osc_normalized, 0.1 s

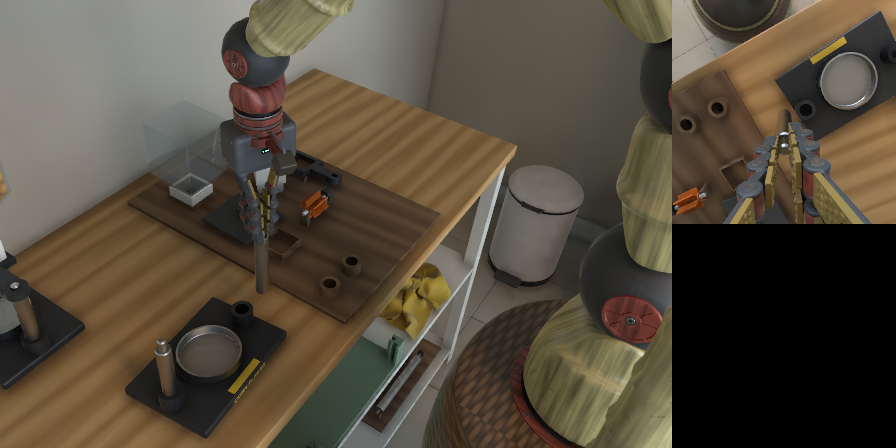R 528 65 1030, 0 -1 -100, 29 96 -1, 9. Camera -21 565 1674, 48 -59 -65, -74 -67 6

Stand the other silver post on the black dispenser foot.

[0.011, 0.068, -0.017, 0.000, 0.000, 0.000, 0.99]
